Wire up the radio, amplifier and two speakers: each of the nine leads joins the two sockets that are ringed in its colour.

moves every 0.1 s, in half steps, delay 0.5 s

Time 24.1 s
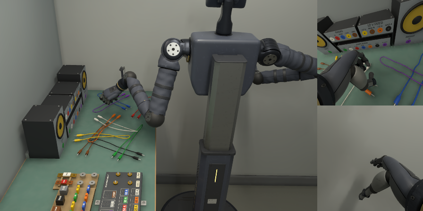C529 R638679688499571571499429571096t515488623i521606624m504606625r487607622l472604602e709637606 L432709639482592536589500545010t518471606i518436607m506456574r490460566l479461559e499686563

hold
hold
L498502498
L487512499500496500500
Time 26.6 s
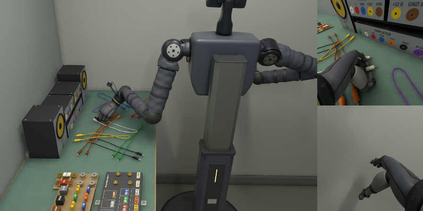C529 R638679689499571571500429571096t515488623i521606624m504606625r487607622l472604602e709637606 L420730633459587527555500584007t518469607i518438608m506456574r490460566l479461559e496688573

L500500498t501486492i503515492m500500497r500500497
L500478498t501484492i503516491m500500497r500500497l501500497
L498454492500496498500t501488494i502512494m500500497r500500497
L486446464501480496500t500493497i501507497m500500497r500500497l501499498
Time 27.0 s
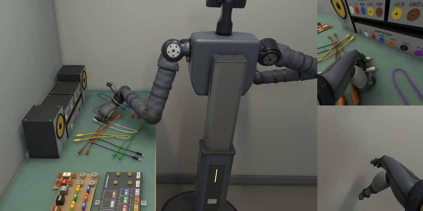C529 R638679688499571571500429571096t515488623i521606624m504606625r487607622l472604602e709637606 L420730633459587527555500583003t518467607i518441608m506456574r490460566l479461559e496688573

L471452433503462493500m500500497r500500497l501499498e487498505
L462470408504448491500m500500497r500500497l500500498e483498508
L453490396506442491500t501492496m500500497l500500498e483498514
L448506399506442491500m500500497r500499497l500500498e478496519
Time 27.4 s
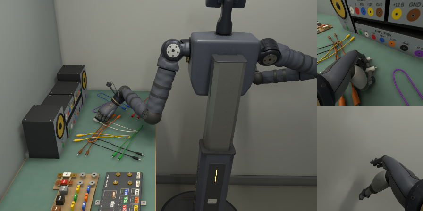C529 R637679689499571571499429571096t515488623i521606624m504606625r487607622l472604602e709637606 L419728632459587527555500584000t518466606i519444607m507456571r490460563l479461557e496688573

L448518411505450493500t501491495i502508495m500500497l500499498e472494520
L455530444503470495500t501489494i502510494
L467536478502488498500t501487493i502511493m500499498r499499499l500499499
L483524496t501486492i502513492l500499499
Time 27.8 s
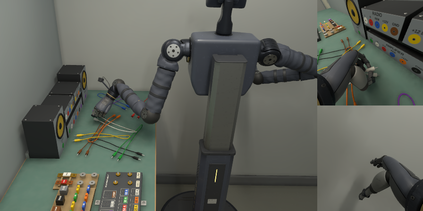C529 R638679689499571571499429571096t515488623i521606624m504606625r487607622l472604602e709637606 L413719616458589516527495596001t518466606i519444607m507456567r490460559l479460554e493688574

Lt501487493i502512493r500499499
Lt501489494i502510494r500498499
Lt500493497i501506497
hold
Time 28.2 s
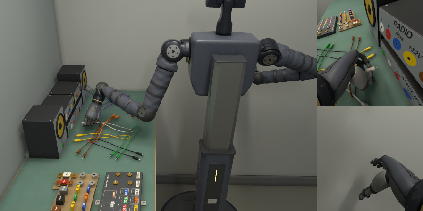C529 R638679689499571571499429571096t515488623i521606624m504606625r487607622l472604602e709637606 L402724600459591507497491600001t518466606i519444607m507456564r490459557l479459552e488687578

hold
Lt501493496
L494500501500498500500
L480500500500494498500
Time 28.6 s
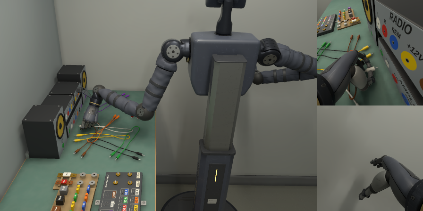C529 R638679689499571571499429571096t515488623i521606624m504606625r487607622l472604602e709637606 L401726600459591507496491600001t518466606i520444607m507455563r490458556l478458551e487687579

L469500500499492496500
L467502501499492496500
L473502500501494496500
L482500500
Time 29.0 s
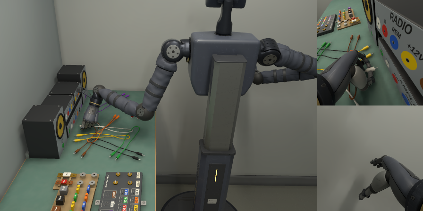C529 R638679689499571571499429571096t515488623i521606624m504606625r487607622l472604602e709637606 L401726600459591507496491600002t518466606i520444607m507455563r490457556l478458551e487687579

L490498500
L494498499
hold
L496500499t501491495i501509495
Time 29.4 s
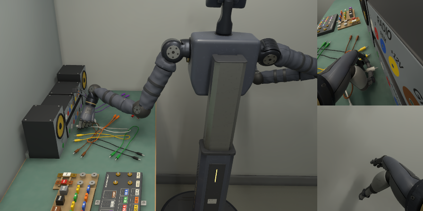C529 R637679689499571571499429571096t515488623i521606624m504606625r487607622l472604602e709637606 L395727600461592504490492599002t518466606i520444607m507455563r490457556l478458551e480684584

Lt501490494i501510494
Lt502488494i501512493
Lt502486492i502513492
Lt502488494i501512493
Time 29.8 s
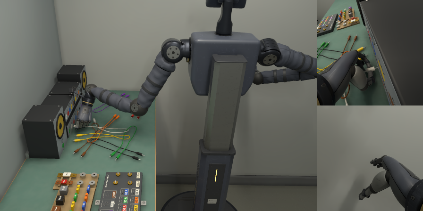C529 R638679689499571571500429571096t515488623i521606624m504606625r487607622l472604602e709637606 L393726600462592504489491599002t517466606i520444607m507455563r490457556l478458551e479684585

L494498501t503482489i501517488
L488498501t503483490i502516489
L482498502t503486492i502513492
L478498501t503483490i503516489
